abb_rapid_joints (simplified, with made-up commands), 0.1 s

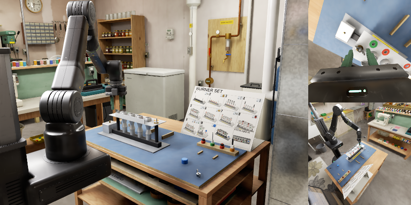R joints -37 44 83 0 54 -2, 514 265 177, 0 0 -100, 63 -78 0, 38. Torso joints 479. Base. Camera -365 -853 524, 71 67 -22, 68 -73 -2
MoveAbsJ [-37.3,43.7,82.8,0.0,53.7,-1.6], v10, fine, tool0;
g_MoveTo 37.9;
Set_torso [479.2];
Set_base [0.0,0.0,0.0];

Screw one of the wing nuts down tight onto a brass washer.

MoveAbsJ [-37.4,45.1,83.2,-0.1,51.9,-14.0], v80, fine, tool0;
